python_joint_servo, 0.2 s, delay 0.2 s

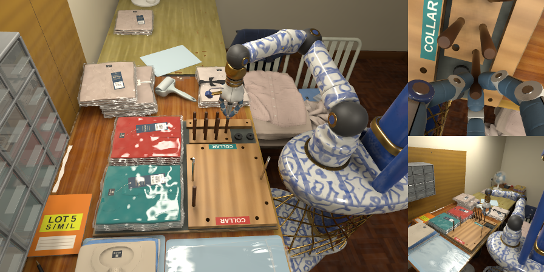R joints 90 77 101 119 107 -93 -42, 389 -194 137, 0 0 -100, -31 -95 0, 7, tips 0 -12 147, 10 6 147, -10 6 147. Torso joints 500. Base. Camera 609 549 856, -12 -66 -74, -99 11 5
arm.servo_j([1.577, 1.348, 1.759, 2.078, 1.860, -1.623, -0.725])
arm.gripper.move(0.007)
arm.move_thumb(0.000, -0.012, 0.147)
arm.move_index(0.010, 0.006, 0.147)
arm.move_middle(-0.010, 0.006, 0.147)
torso.move(0.500)
base.move(0.000, 0.000, 0.000)

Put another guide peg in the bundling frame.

arm.servo_j([1.574, 1.320, 1.799, 2.059, 1.903, -1.649, -0.728])
arm.gripper.move(0.000)
arm.move_thumb(0.000, 0.000, 0.140)
arm.move_index(-0.006, -0.003, 0.137)
arm.move_middle(0.006, -0.003, 0.137)
